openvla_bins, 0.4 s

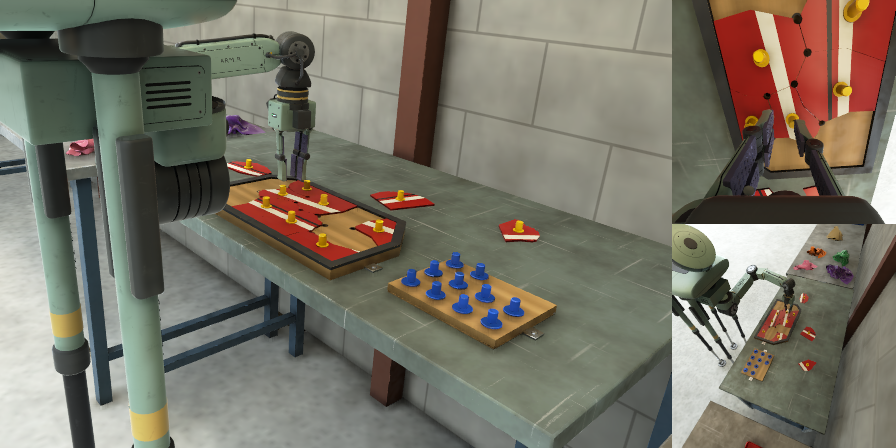R -96 -112 1260, -6 93 37, -80 18 -57, 26. Base. Camera 446, 6 -93 -37

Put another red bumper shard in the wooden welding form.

193 122 141 132 85 110 72 128 128 128
